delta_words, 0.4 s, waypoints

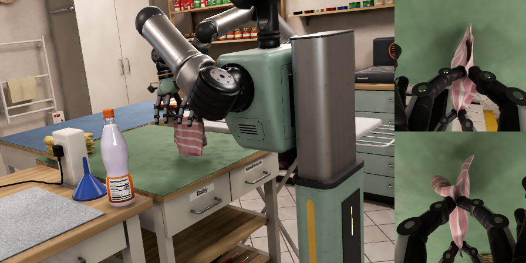R -31 318 1521, -10 99 9, -60 1 -80, 0, tips 0 -14 146, 23 80 144, 0 3 148, -23 80 144. L -121 319 1590, 10 99 -8, 60 1 80, 0, tips 0 19 144, 23 -78 145, 0 1 145, -23 -77 145. Base. Camera 1347, -2 24 97, 99 10 0

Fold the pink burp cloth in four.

R left 15 up 15 away 10 tipnear 1 ccw 11 open 1t500509497i500500500m500489495r500500500 L left 25 up 15 near 10 ccw 11 close 1t500489496i500500500m500515492r500499500 B501500500
